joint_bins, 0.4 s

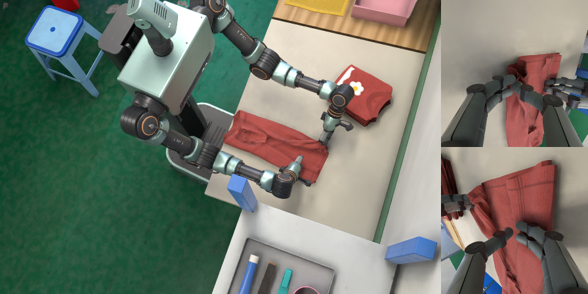R joints 24 -7 75 32 -96 100, 546 -39 28, -1 62 -78, -5 -78 -62, 4, tips 0 -11 146, 12 10 146, -12 10 146. L joints 36 -4 61 29 -97 92, 595 81 36, -3 -53 -85, -6 -85 53, 0, tips 0 5 142, 12 -6 144, -12 -8 145. Torso joints 700. Base. Camera 709 -450 1695, -27 19 -94, 88 46 -16

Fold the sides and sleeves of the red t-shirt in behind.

128 128 128 128 128 128 8 128 128 128 128 128 128 128 128 128 132 121 129 120 125 133 0 128 128 128 128 128 128 128 128 128 128 128 128 128
